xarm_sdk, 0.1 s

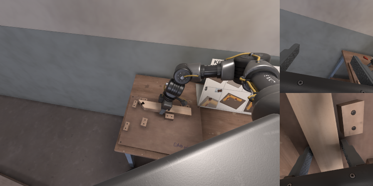R 452 -284 38, 9 14 -99, -86 51 -1, 61. L 483 390 427, 77 -59 -25, -59 -80 9, 110. Base. Head -20 54. Camera 119 -24 741, 55 -20 -81, -33 -94 0
right.set_servo_cartesian([451.6, -284.1, 38.0, -179.7, 9.6, -120.3])
right.set_gripper_position(470)
left.set_servo_cartesian([482.6, 390.4, 427.5, 160.5, -74.6, -17.5])
left.set_gripper_position(850)
base.move(0.0, 0.0, 0.0)
head.move(-19.5, 54.1)

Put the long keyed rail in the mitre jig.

right.set_servo_cartesian([451.5, -284.1, 37.3, -179.7, 9.6, -120.2])
right.set_gripper_position(538)
left.set_servo_cartesian([482.8, 390.4, 427.4, 160.5, -74.5, -17.6])
base.move(0.2, 0.0, 0.0)
